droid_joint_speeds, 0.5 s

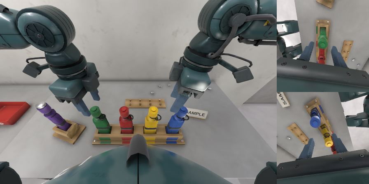R joints 119 45 -93 128 -61 84 7, 307 -112 263, -3 13 -99, -96 26 7, 52. L joints 120 48 -97 131 115 -88 161, 308 149 244, 0 0 -100, 98 -18 0, 52. Torso joints 348. Base. Head 0 45. Camera 111 0 498, 71 0 -71, 0 -100 0

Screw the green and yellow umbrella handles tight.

[-0.21, -0.19, 0.22, -0.06, -0.11, 0.17, -1.72, 0.52, 0.00, 0.00, 0.00, 0.00, 0.00, 0.00, 0.00, 0.53, 0.002, 0.000, 0.000, 0.000, 0.00, 0.00]
